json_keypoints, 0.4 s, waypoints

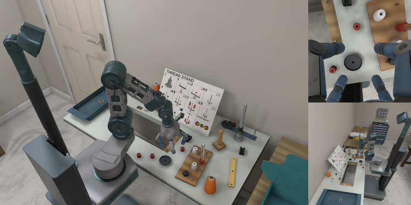R 386 -135 136, 13 -5 -99, -77 -63 -7, 84, tips 0 -52 158, 51 0 157, 0 51 157, -51 0 157. Base. Camera -335 -708 1206, 55 53 -65, 64 -76 -7
{"arm": {"points": [371.0, -129.1, 254.5, 426.4, -102.0, 139.2, 346.2, -167.5, 132.0], "thumb": [0.0, -51.6, 157.5], "index": [50.8, 0.0, 157.1], "middle": [0.0, 51.2, 157.0], "ring": [-51.5, 0.0, 157.0]}, "base": [0.0, 0.0, 0.000]}

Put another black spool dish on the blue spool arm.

{"arm": {"points": [343.5, -109.7, 197.3, 385.0, -76.9, 77.6, 303.1, -141.6, 77.1], "index": [51.1, 0.0, 157.2], "middle": [0.0, 52.3, 157.1], "ring": [-52.6, 0.0, 157.0]}, "base": [-0.1, 0.0, 0.000]}
